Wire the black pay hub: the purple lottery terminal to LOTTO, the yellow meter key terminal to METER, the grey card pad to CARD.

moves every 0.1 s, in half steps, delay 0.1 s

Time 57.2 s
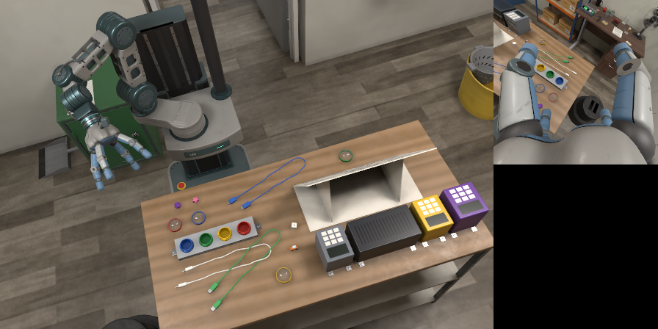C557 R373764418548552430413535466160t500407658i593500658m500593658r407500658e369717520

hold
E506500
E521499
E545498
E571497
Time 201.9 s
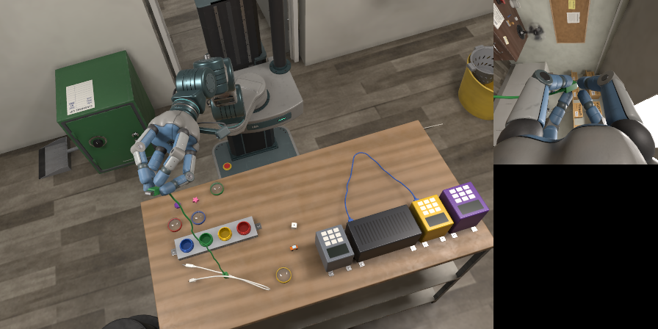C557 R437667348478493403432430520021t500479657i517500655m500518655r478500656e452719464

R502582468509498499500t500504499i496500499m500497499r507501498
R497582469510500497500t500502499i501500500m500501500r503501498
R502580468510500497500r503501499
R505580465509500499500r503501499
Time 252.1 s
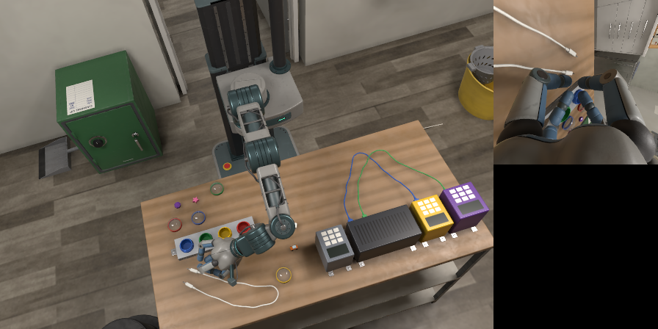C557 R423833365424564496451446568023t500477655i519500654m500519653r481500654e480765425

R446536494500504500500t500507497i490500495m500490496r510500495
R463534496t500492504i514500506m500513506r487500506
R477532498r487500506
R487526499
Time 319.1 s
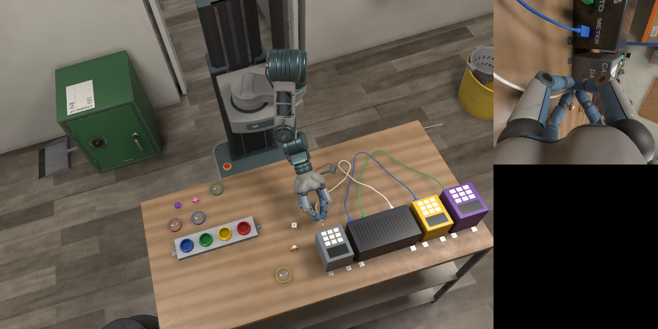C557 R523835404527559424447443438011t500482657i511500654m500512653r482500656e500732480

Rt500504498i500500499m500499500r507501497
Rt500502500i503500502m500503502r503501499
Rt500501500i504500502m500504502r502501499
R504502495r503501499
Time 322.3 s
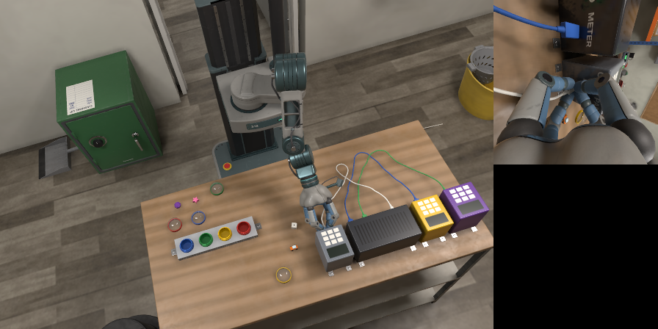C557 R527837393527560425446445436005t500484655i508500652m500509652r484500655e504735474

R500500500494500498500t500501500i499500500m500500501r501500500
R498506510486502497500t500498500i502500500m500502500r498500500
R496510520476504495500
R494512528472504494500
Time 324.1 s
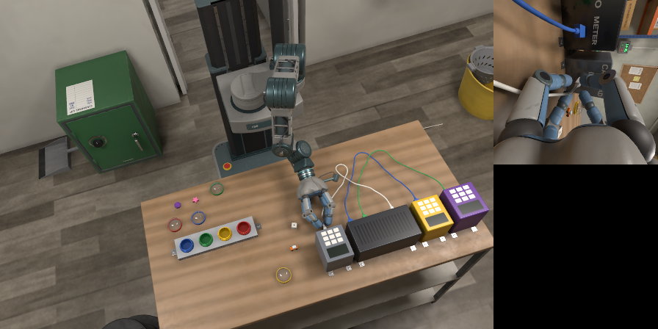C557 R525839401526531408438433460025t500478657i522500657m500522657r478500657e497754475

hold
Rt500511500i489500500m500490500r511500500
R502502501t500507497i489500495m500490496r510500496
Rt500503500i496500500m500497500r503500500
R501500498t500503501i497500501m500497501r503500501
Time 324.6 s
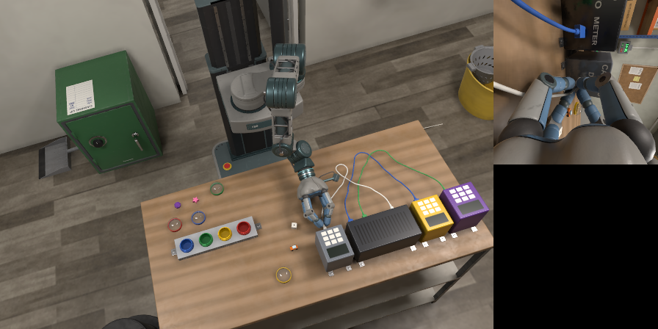C557 R525840401526531408438433460010t500485656i514500655m500514655r486500656e497754475

Rt500502501i499500502m500499502r501500502
Rt500504500i497500501m500497501r503500501
Rt500509495i487500493m500487493r513500493
Rt500518489i473500482m500474482r526500482
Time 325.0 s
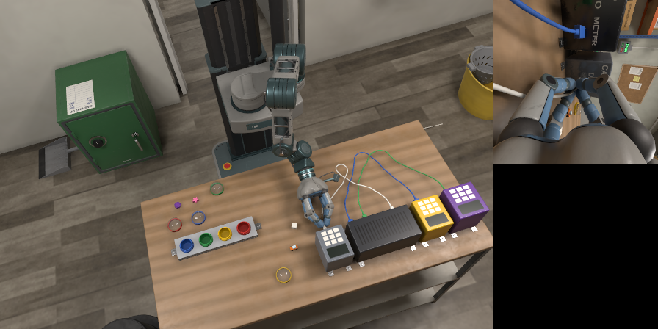C557 R525840401526531408438433460006t500488657i512500658m500513657r487500657e497754475

Rt500520487i470500479m500471479r529500479
Rt500514492i480500487m500480487r522500486
Rt500509495i486500492m500487493r515500491
Rt500505498i492500496m500494497r509500495
R501500498t500503499i496500498m500498499r506500497
R502498490
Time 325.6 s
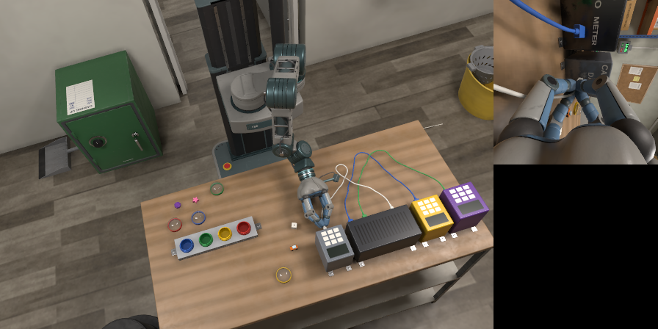C557 R525840401526531408438433460000t500490656i509500656m500508655r488500656e497754475

R502498484
R504498480
R505498476t500504498i495500497m500496498r508500496
R505496470t500505498i493500497m500494498r509500496
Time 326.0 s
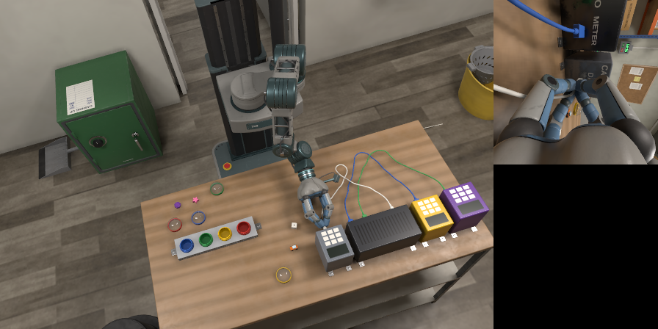C557 R525839400526531409438433460000t500490656i509500656m500509655r488500656e497754474

R506496468t500506497i492500496m500493497r510500495
R508496464t500507497i491500496m500492497r511500495
Rt500508496i490500494m500491496r512500493
Ri489500494r513500493
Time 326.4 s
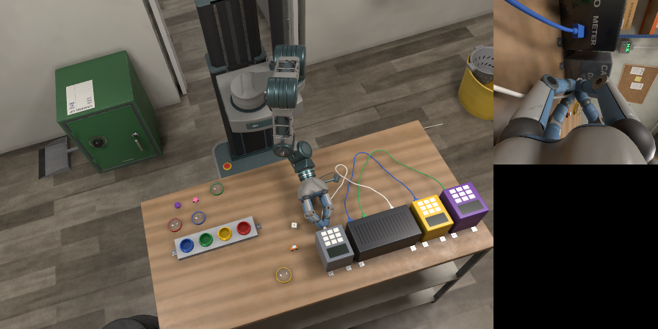C557 R525839400525532409438433459000t500489656i509500656m500508654r488500656e498753473

R508498464t500509495i488500493m500490495r515500492
Rt500510495i487500492m500489494r516500492
Rt500511495i486500492m500487494r517500491
R507498466t500511494i484500491m500486493r518500490
R505498476t500512493i483500490m500485492r519500489
R503498488t500513493i482500489m500484491r520500488
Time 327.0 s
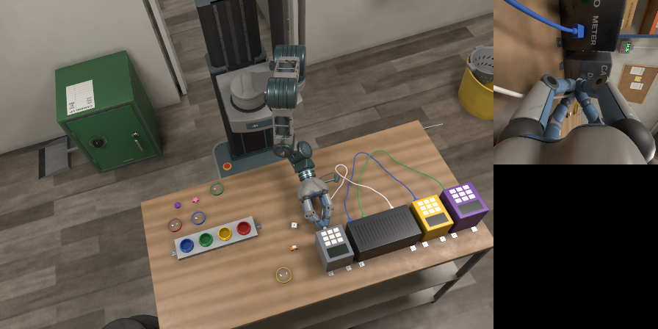C557 R525839400525532409438433459000t500490656i509500655m500508654r488500656e498753473

R501500496i481500488m500483490r521500487
R499500502t500514492i480500487m500482489r522500486
Rt500515491i479500486m500481488r523500485
Rt500512493i483500489m500485491r519500489
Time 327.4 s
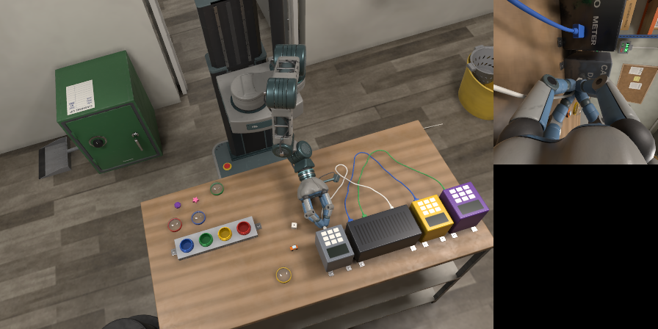C557 R525839400525531408438433460000t500490656i509500655m500508654r488500656e497754474

Rt500508496i489500493m500490495r513500493
Rt500504498i495500497m500496499r508500497
Ri496500498m500498499r506500497
R500498500t500501499i499500499m500501500r504500498
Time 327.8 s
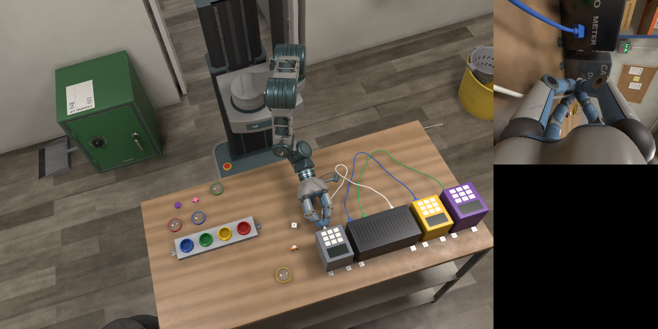C557 R525839401526531408438433460000t500489656i509500655m500508655r488500657e497754474

R501498498t500491501i510500501m500511502r493500500
Rt500482501i522500502m500522503r481500501
R500496500t500477501i525500502m500524502r478500501
R499498504m500517501
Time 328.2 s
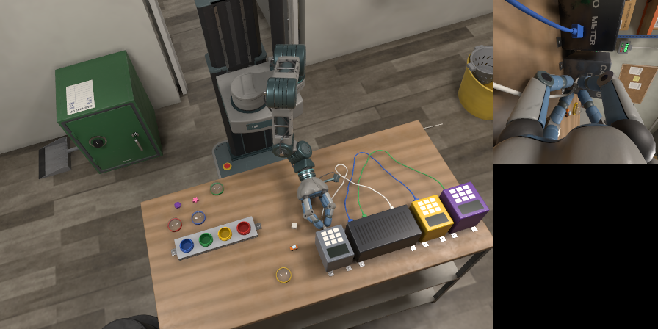C557 R525839400526531408438433460028t500476657i522500657m500523657r477500657e497754474

R498498506
R497494514t500498500
R494486528
R490468537
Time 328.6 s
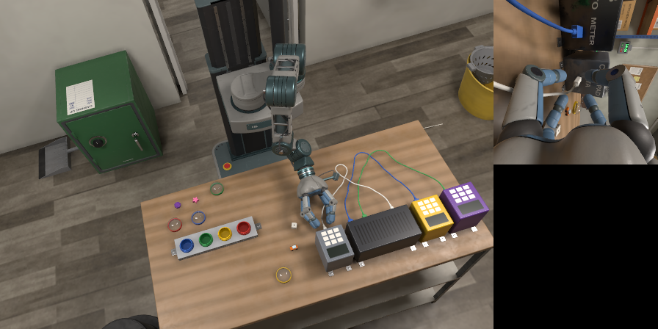C557 R525838403525531408438433460052t500464658i535500658m500535658r465500658e496753476

R491444539
R502426544502496501500
R519418557506490502500
R531420568509486504500e519400585
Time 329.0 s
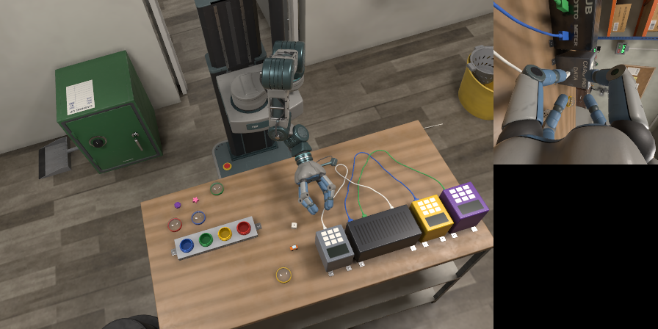C557 R524826412527532409439433458052t500464658i536500658m500535658r465500658e495743485

R540426574511486504500e532402605
R543436572509486504500e534420616
R539446565507490503500e530440615
R525462546506494502500e520462587
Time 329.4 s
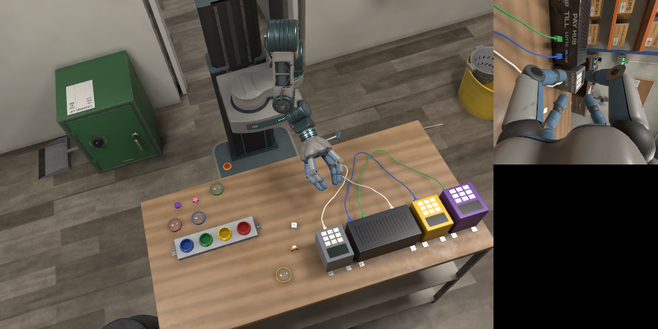C557 R533811427535539415445434448052t500464658i536500658m500536658r465500658e500724505

R511482521
hold
R501500498
hold
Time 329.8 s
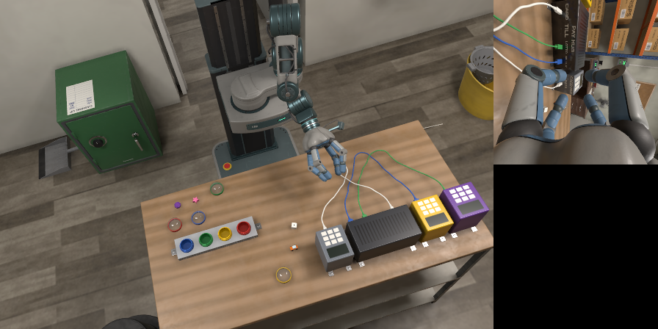C557 R535808431536541416447435446052t500464658i536500658m500536658r465500658e503719516

hold
R503500499
R509500499501498498500
R519502501503494499500
R531502503503492499500
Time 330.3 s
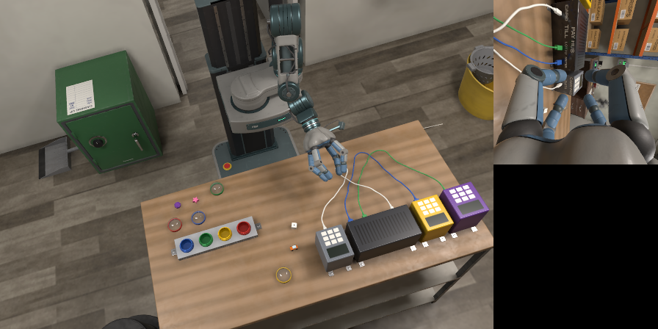C557 R536808431537541416447435445052t500464658i536500658m500536658r465500658e503719516

R543502504503490499500
R555504507503488499500
R565504510503486497500
R572506513505482498500
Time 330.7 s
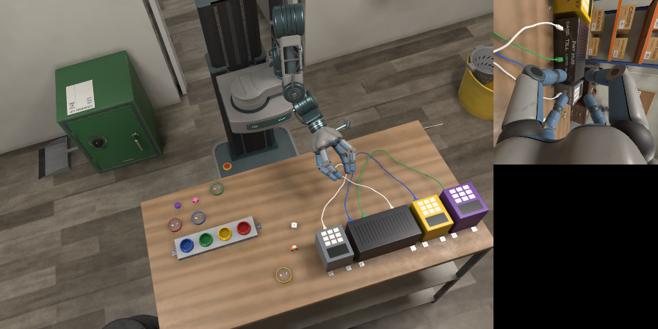C557 R545808432543542420450437441052t500464658i536500658m500536658r465500658e506719515

R581506517505480498500
R590504522505480498500e532502489
R598504530505478498500e533498487
R602506536507476498500e534500490
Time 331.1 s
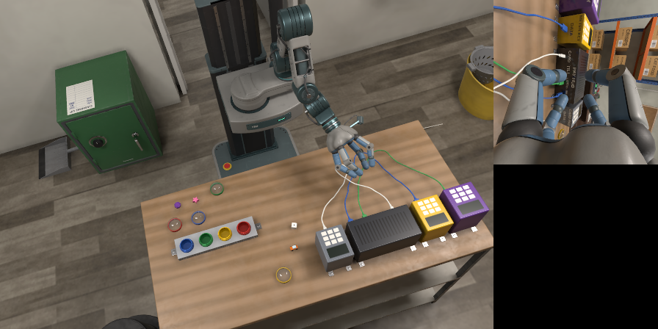C557 R562810436554544428458440432052t500464658i536500658m500536658r465500658e511719513

R605506543507474498500e535500492
R608506553509472499500e534502494
R607506561509472499500e536502497
R608506570509472499500e537502497
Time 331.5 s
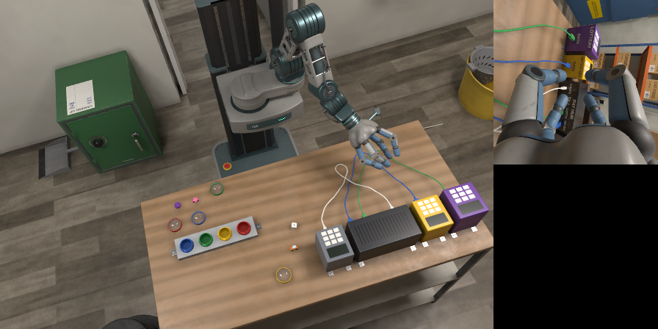C557 R584811445566547441470444423052t500464658i536500658m500536658r465500658e519719512

R604506579509470499500e536502497
R601506587509470499500e535504503
R596504595509470499500e535502505
R590504604508470501500e533502509
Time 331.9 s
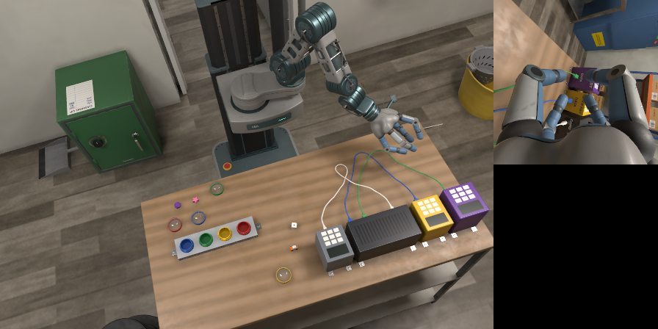C557 R607813461576550459487449415052t500464658i536500658m500536658r465500658e526720512

R583504607508470501500e530502512
R573502615508470501500e527502513
R563502619507472503500e524502516
R554502620507474503500e521502517
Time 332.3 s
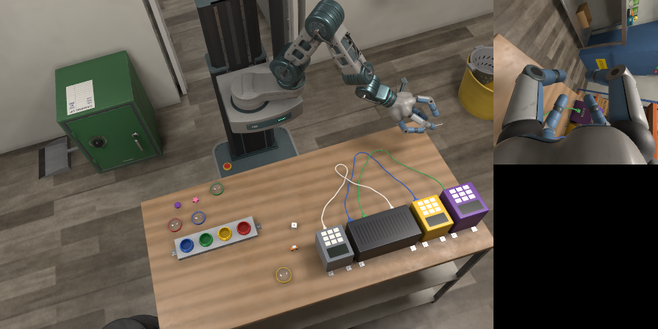C557 R625814485583552479506454411052t500464658i536500658m500536658r465500658e533721515

R544502624507474503500e519502518
R535502625507474503500e515502521
R526500622507474503500e511504521
R516500618507476503500e507504520
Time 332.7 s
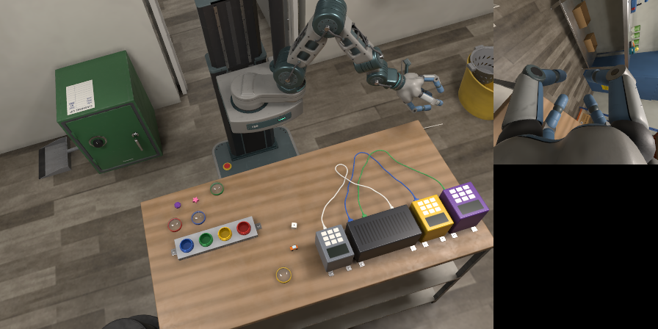C557 R634814511583555496523459412052t500464658i536500658m500536658r465500658e537721519

R508498612506478502500e503502519
R502498606506480502500e502502518
R496498599506482502500e499502519
R490500591506482502500e499502519
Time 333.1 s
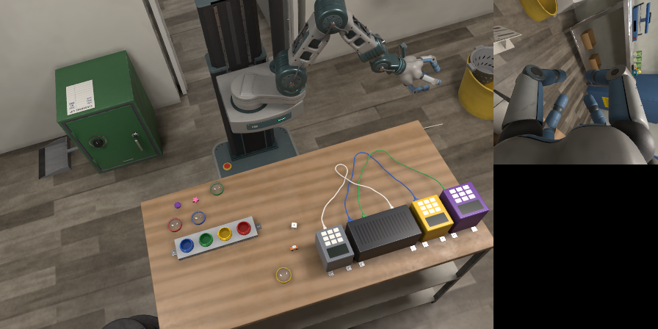C557 R637814535582556512538464415052t500464658i536500658m500536658r465500658e538721524

R487498583504484501500e498502516
R486498574504486501500e497502514
R485498565503488503500e496502511
R485500554503490503500e496502509
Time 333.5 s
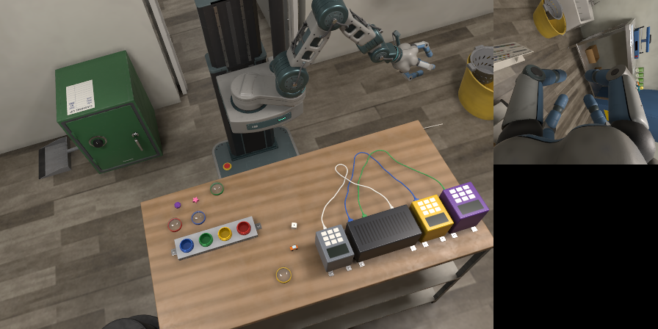C557 R634814553579557523547467419052t500464658i536500658m500536658r465500658e537722527

R488500542502492501500e497502507
R489498532502494501500e498502506
R493498523e497500503
R496498511500498500500e499500502
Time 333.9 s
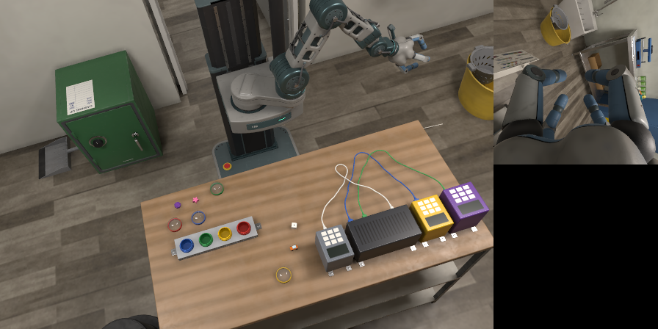C557 R632814563577558528553469421052t500464658i536500658m500536658r465500658e536722529

hold
hold
R485528511502500501500
R470556523502498501500
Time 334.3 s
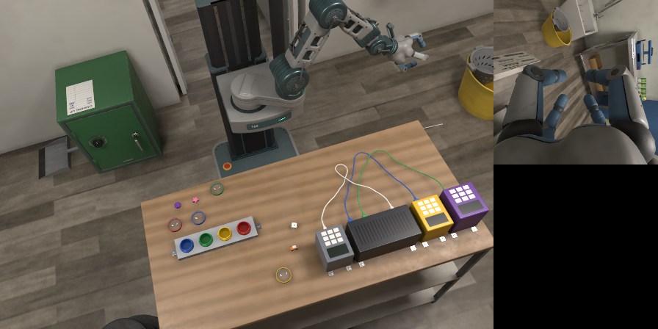C557 R631814564576558529553469421052t500464658i536500658m500536658r465500658e536722530

R462578532502498501500
R457584533504498501500
R453590533504498501500
R453590533504498501500
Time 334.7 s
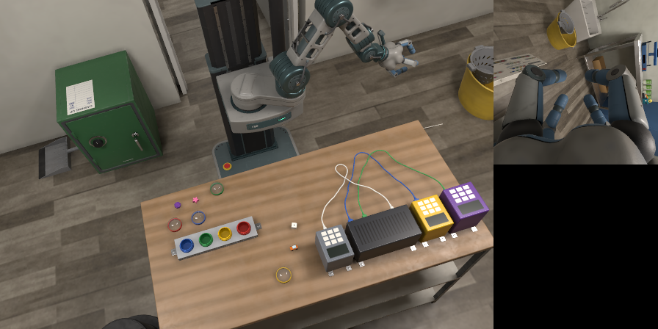C557 R624828570575558531555471422052t500464658i536500658m500536658r465500658e543727537

R454590536504498501500
R454590536506498502500
R454590536506498502500
R455588534504498501500
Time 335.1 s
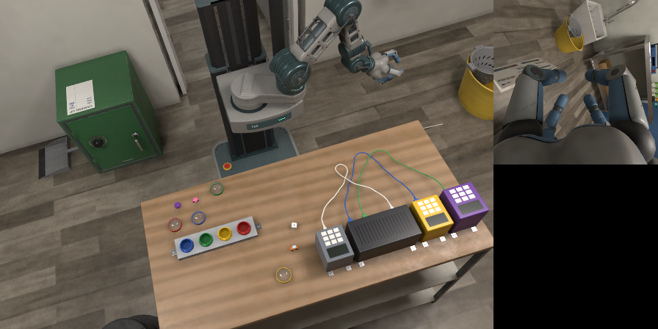C557 R614847578574558534556474421052t500464658i536500658m500536658r465500658e552739550

R455588534504496501500
R455588534504496501500
R455590534504498501500
R452590535503498503500
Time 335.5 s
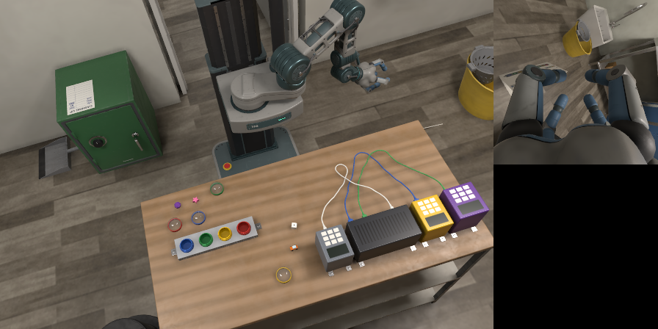C557 R605866585573557538558477422052t500464658i536500658m500536658r465500658e558757565

R452590535503498503500
R455588534504498501500
R455586534504498501500
R457580533
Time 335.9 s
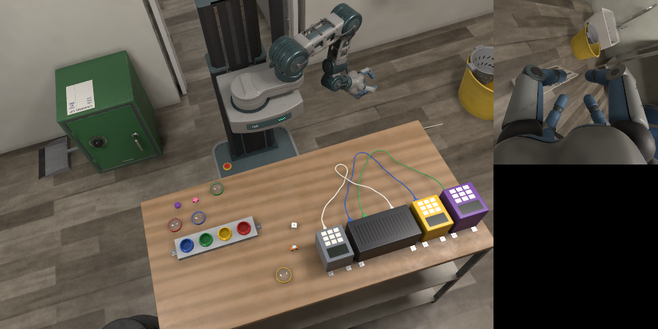C557 R595885592571558540560480422052t500464658i536500658m500536658r465500658e559778578

R464568527503500503500
R470554521
R483530511
R494510504500498500500
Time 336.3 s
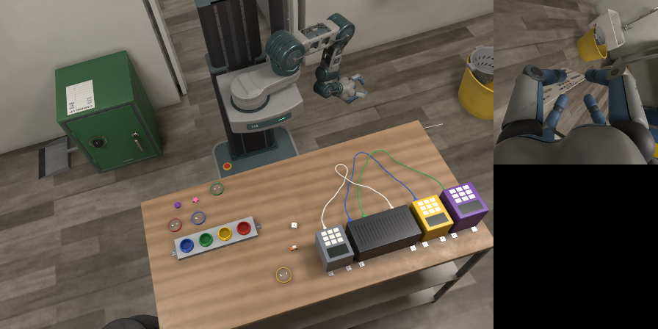C557 R587900598570558542560483422052t500464658i536500658m500536658r465500658e555793584

hold
hold
hold
R498502499
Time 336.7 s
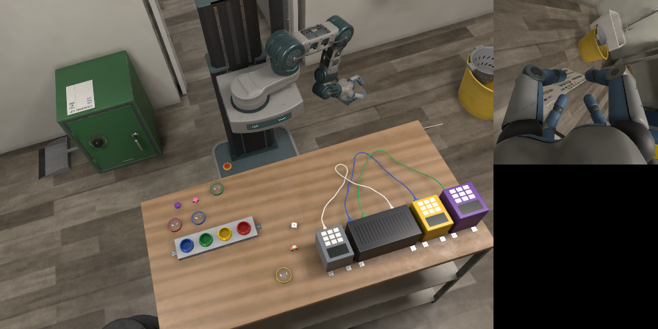C557 R587901599570558542561483423052t500464658i536500658m500536658r465500658e554794585

R500508500e498510506
R500518500e498520506
R499528502e499530504
R500536500e500538500
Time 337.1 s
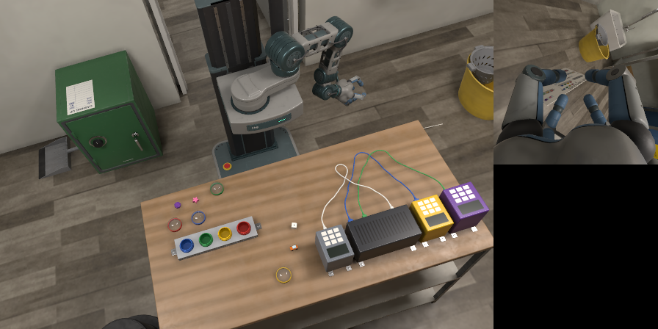C557 R586903599570558542561483423052t500464658i536500658m500536658r465500658e554797585

R500546500e500548500
R500554500e498554499
R500558500e496558499
R500550500e498548499
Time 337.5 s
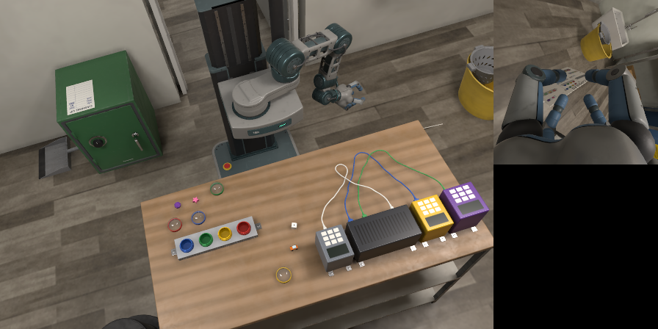C557 R587913599570558542561483423052t500464658i536500658m500536658r465500658e554806585

R500542500e501542498
R498542499e500540500
R498538499e500538500
R500534500e502536501
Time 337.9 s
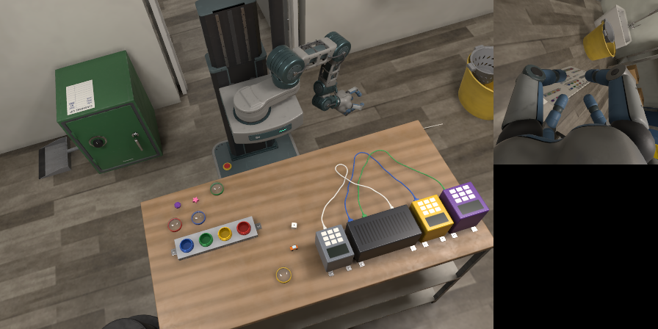C557 R587923599570558542561483423052t500464658i536500658m500536658r465500658e554816585

R500538500e502538501
R500544500e500544500
R500542500e500542500
R500542500e500542500
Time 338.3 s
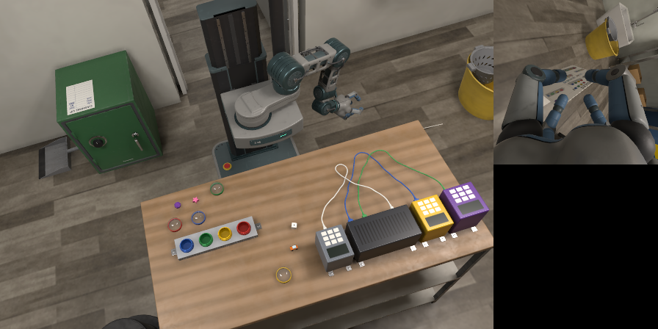C557 R586931599570558542561483423052t500464658i536500658m500536658r465500658e554824585

R500544500e500544500
R500544500e500544500
R500542500e500544500
R500542500e500542500
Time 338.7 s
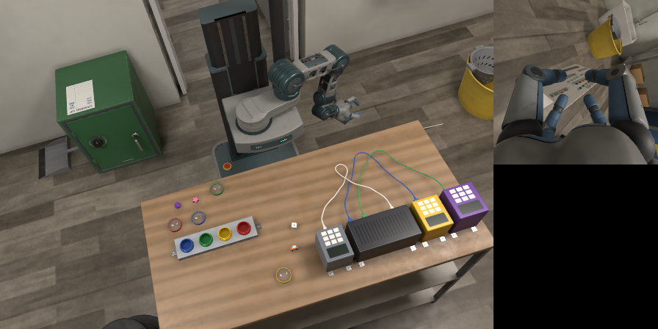C557 R586941599570558542561483423052t500464658i536500658m500536658r465500658e554834585

R500540500e500540500
R500540500e500540500
R500540500e500540500
R500540500e500540500
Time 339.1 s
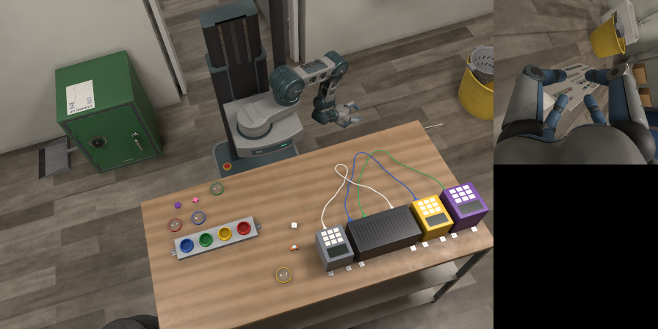C557 R587949599570558542561483423052t500464658i536500658m500536658r465500658e554842585

R500538500e500538500
R500536500e500536500
R500530500e501530503
R500520500e503522503
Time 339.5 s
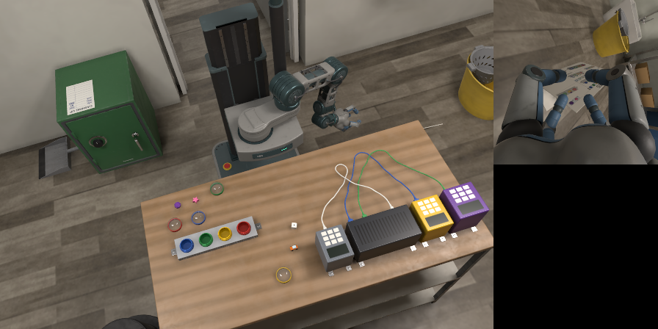C557 R587957599570558542561483423052t500464658i536500658m500536658r465500658e554850585

R500508500
hold
R500500500
hold
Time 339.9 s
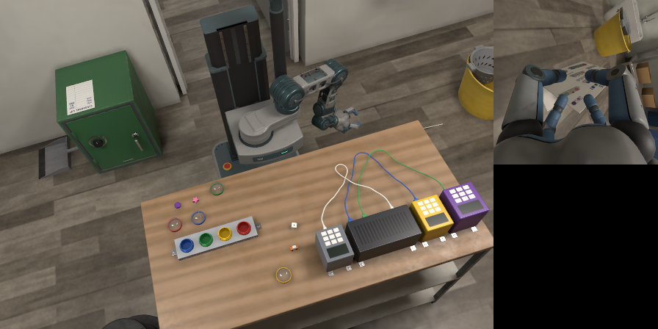C557 R587960599570558542561483423052t500464658i536500658m500536658r465500658e554853585

hold
hold
R500504500
R500512500e500512500
R500522500e500522500
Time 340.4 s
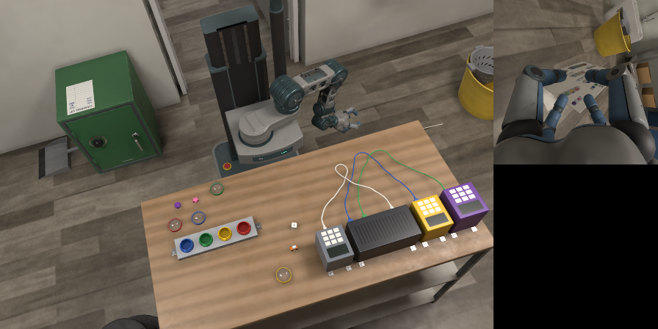C557 R587960599570558542561483423052t500464658i536500658m500536658r465500658e554853585

R498532499e500532500
R500540500e500540500
R500550500e498550499
R500554500e498554499
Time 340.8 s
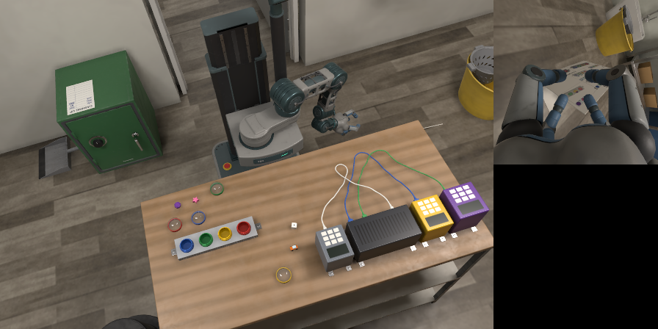C557 R587967599570558542561483423052t500464658i536500658m500536658r465500658e554860585

R498552499e498552499
R500546500e500546500
R500544500e500546500
R500546500e500546500
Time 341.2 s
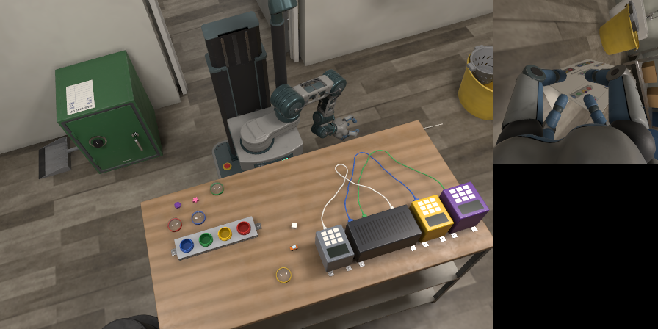C557 R586978599570558542561483423052t500464658i536500658m500536658r465500658e554871585

R500546500e500546500
R500546500e500544500
R500542500e500542500
R500538500e500540500
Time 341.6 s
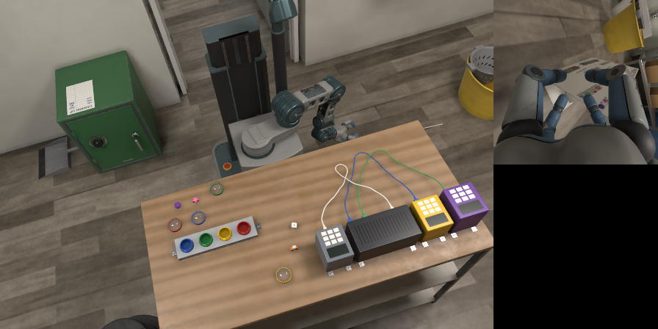C557 R587987599570558542561483423052t500464658i536500658m500536658r465500658e554880585

R500538500e502538501
R500544500e500544500
R500544500e500544500
R500542500e500542500
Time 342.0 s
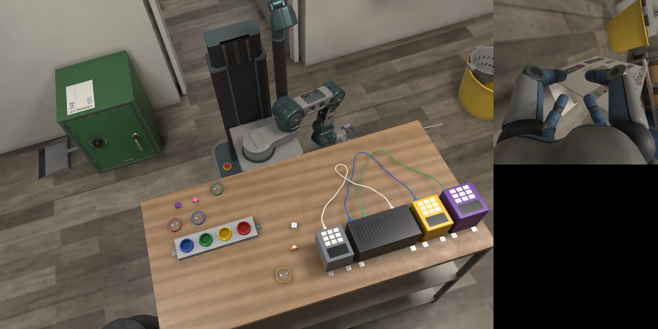C557 R587996599570558542561483423052t500464658i536500658m500536658r465500658e554889585

R500540500e500542500
R500544500e500544500
R500544500e500544500
R500542500e500542500
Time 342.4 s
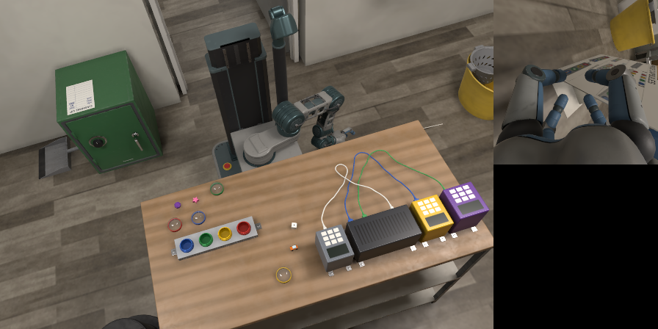C557 R587999599570558542561483423052t500464658i536500658m500536658r465500658e554898585

R500540500e500540500
R500538500e500540500
R500538500e502538501
R500532500e502534501
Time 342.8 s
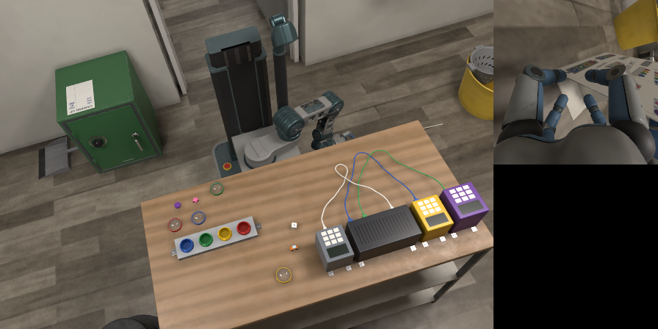C557 R587999599570558542561483423052t500464658i536500658m500536658r465500658e554907585

R500524500e502526501
R500514500
hold
hold
